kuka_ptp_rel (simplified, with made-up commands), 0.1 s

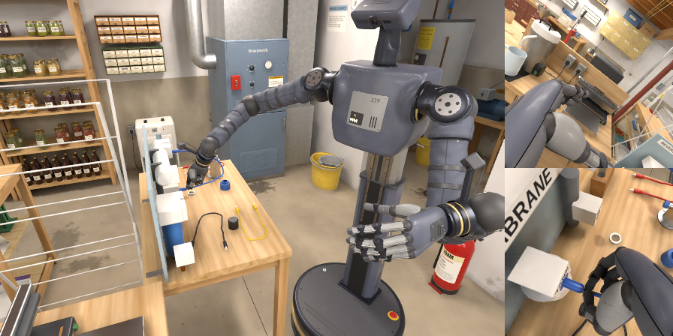R joints 34 65 -53 89 41 -74 151, 526 -506 127, 50 14 -86, -35 -87 -35, 0, tips 18 38 107, 19 52 108, 6 45 63, -10 43 56, -22 42 51. L joints 22 15 24 108 68 -74 37, 579 263 424, 29 -93 -24, -96 -28 -9, 96, tips 15 12 123, 21 -106 124, 4 -106 125, -13 -107 122, -28 -104 102. Torso joints 792. Base. Camera 1037 470 766, -59 -67 -45, -75 67 -1

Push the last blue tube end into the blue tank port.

R: PTP_REL {A1 0.09, A2 -0.17, A3 -0.01, A4 -0.19, A5 -0.05, A6 -0.03, A7 -0.08}
R: GRIP(0.2)
R: SET_thumb({thumb_x -0.9, thumb_y -9.2, thumb_z 4.0})
R: SET_index({index_x -1.4, index_y 9.6, index_z 3.5})
R: SET_middle({middle_x 0.0, middle_y -1.2, middle_z 2.6})
R: SET_ring({ring_x 0.0, ring_y -1.3, ring_z 1.4})
R: SET_little({little_x 0.5, little_y -1.5, little_z 2.7})
L: PTP_REL {A1 0.03, A2 0.07, A3 0.04, A4 -0.06, A5 0.06, A6 -0.03, A7 -0.02}
